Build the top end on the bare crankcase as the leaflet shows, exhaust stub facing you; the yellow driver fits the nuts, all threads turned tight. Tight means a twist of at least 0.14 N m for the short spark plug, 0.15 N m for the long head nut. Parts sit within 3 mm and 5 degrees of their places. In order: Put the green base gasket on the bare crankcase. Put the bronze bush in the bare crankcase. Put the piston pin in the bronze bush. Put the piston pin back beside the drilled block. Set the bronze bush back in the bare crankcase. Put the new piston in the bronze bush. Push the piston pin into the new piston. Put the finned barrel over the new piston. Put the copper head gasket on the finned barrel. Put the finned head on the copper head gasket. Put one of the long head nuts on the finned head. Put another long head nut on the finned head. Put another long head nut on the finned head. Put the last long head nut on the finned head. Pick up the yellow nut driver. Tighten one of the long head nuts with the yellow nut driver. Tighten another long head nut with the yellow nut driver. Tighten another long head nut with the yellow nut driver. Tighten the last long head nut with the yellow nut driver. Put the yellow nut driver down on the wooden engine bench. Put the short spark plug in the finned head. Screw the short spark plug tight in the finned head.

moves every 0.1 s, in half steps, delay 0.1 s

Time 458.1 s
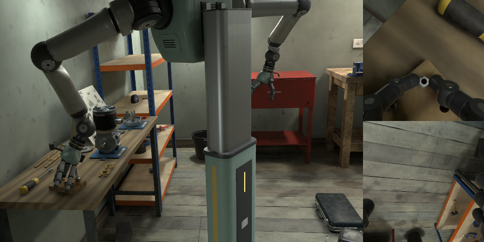C516 R609600706478597513404481482117t500432645i523567647m500567647r477567647e635484637 L375641551449582474456500590008t500514645i523398629m500489647r477400631e391519529

Lt500497498i500501502m500507496r500499499
Lt500493497i500505504m500512494r500502501
Lt500491496i500506505m500514494r500505504
Li500509507r500506505
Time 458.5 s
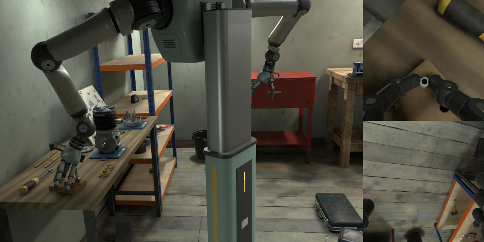C516 R609600706478597513404481482117t500432645i523567647m500567647r477567647e635484637 L375641551449582474456500590006t500514645i523401632m500490646r477403634e391519529

Li500506504r500505504
Li500503502r500503502
Lr500503502
Li500498499
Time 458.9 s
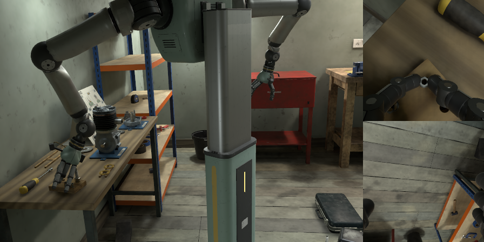C516 R609600706478597513404481482117t500432645i523567647m500567647r477567647e635484637 L375641551449582474456500590005t500513644i523413641m500490646r477410639e391519529

Lr500503502
L500498498
L500492498
L500484498
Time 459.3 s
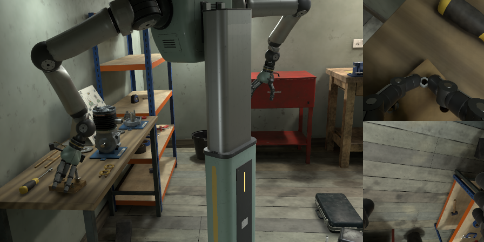C516 R609600706478597513404481482117t500432645i523567647m500567647r477567647e635484637 L375641551449582474456500590005t500513644i523411640m500490646r477412641e391519529

L502466502
L506450510500504500500
L519442535500514498500
L530440560501526496500
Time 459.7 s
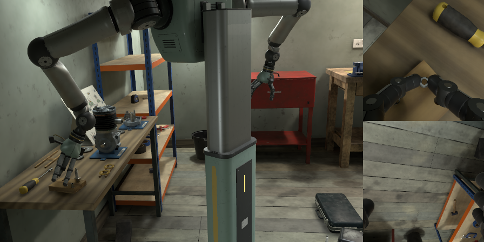C516 R609600706478597513404481482117t500432645i523567647m500567647r477567647e635484637 L376631555448582477460500592005t500513644i523411640m500490646r477413641e390514527

L535440573501530496500e490474528
L536440576501532496500
L536440576499532496500
L537440574499532494500
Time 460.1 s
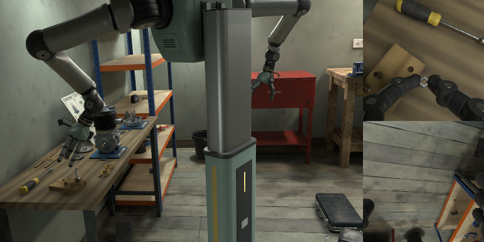C516 R609600706478597513404481482117t500432645i523567647m500567647r477567647e635484637 L384618572447584490483501599005t500513644i523411640m500490646r477413641e387509533

L535440573501532494500
L535442573501530496500
L535442573501530496500e494460554
L534442575501532496500e495446560
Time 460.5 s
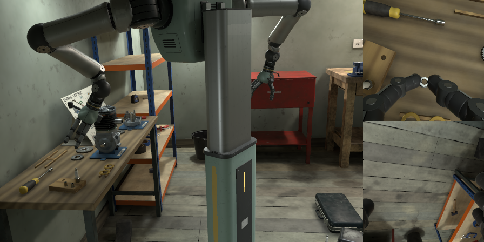C516 R609600706478597513404481482117t500432645i523567647m500567647r477567647e635484637 L392605588449586503507501600005t500513644i523411640m500490646r477413641e386502542

L536440576500532498500e496440565
L537440574502532498500e503438560
L537440574502532500500e504444556
L535442571502532500500e510438557
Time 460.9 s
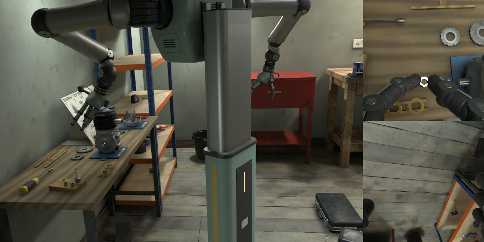C516 R610600706478597513404481482117t500432645i523567647m500567647r477567647e635484637 L399593606452586516531500595005t500513644i523411640m500490646r477413641e386489555

L536444576502532502500e516444555
L538450578502532502500e515464544
L539462582503532503500e515480544
L541476585503532505500e519492545
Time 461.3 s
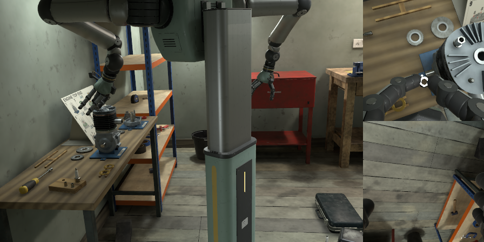C516 R609600706478597513404480482117t500432645i523567647m500567647r477567647e635484637 L408582624456585528553499585005t500513644i523411640m500490646r477413641e390480566

L542486589505532505500e521496552
L540496587505532507500e519516545
L532502569503526505500e512522529
L524502546503518503500e508516520
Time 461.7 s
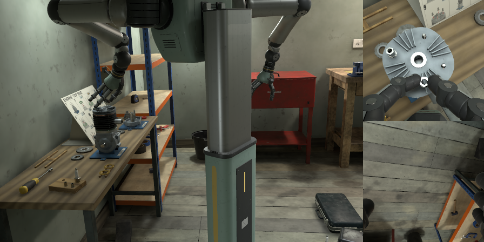C516 R610600706478597513404481482117t500432645i523567647m500567647r477567647e635484637 L416581642460583539571501571005t500513644i523411640m500490646r477413641e394482575

L511500523503510503500
L505500505
hold
hold
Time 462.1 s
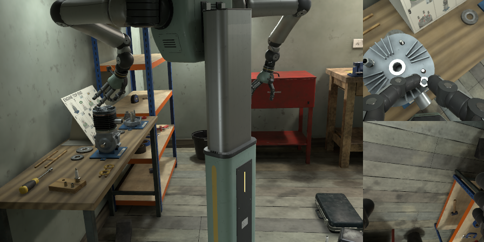C516 R609600706478597513404481482117t500432645i523567647m500567647r477567647e635484637 L417581646461582542574501567005t500513644i523411640m500490646r477413641e394483577

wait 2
L499498496
hold
L499498496
hold
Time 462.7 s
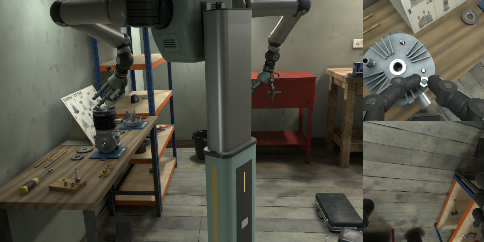C516 R609600706478597513404481482117t500432645i523567647m500567647r477567647e635484637 L417581646461582542574500567005t500513644i523411640m500490646r477413641e394483576

hold
L493506505
L485516513
L485520513
L490518508
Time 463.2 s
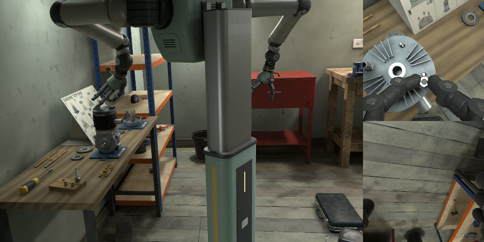C516 R610600706478597513404481482117t500432645i523567647m500567647r477567647e635484637 L415584648461582542574501568005t500513644i523411640m500490646r477413641e394485576

L496510501
hold
hold
L500498498
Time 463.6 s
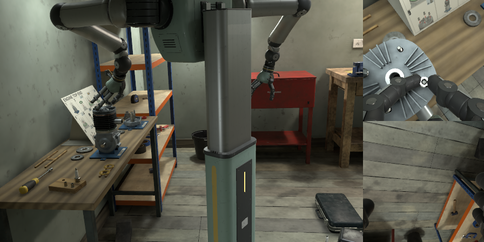C516 R609600706478597513404481482117t500432645i523567647m500567647r477567647e635484637 L414586649461582542574501568005t500513644i523411640m500490646r477413641e394486576

hold
L500500498
hold
L501502496
L500504498
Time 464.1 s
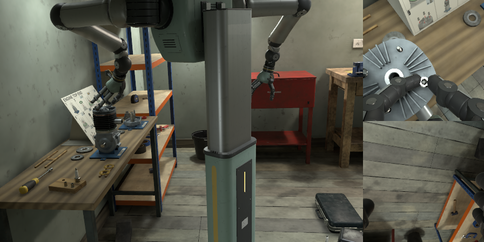C516 R609600706478597513404481482117t500432645i523567647m500567647r477567647e635484637 L414586649461582542574500567005t500513644i523411640m500490646r477413641e394486576

L500506498
L500508498
L499510496
L498508498t500491496i500501500m500512495r500502501
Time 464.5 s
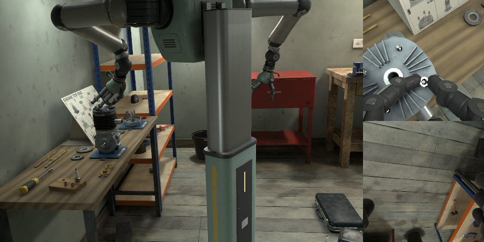C516 R610600706478597513404481482117t500432645i523567647m500567647r477567647e635484637 L414587649461582542574501567005t500513644i523411640m500490646r477410639e394487577

hold
L500498498500500500500
Li500504502r500505503
Li500506503r500506504
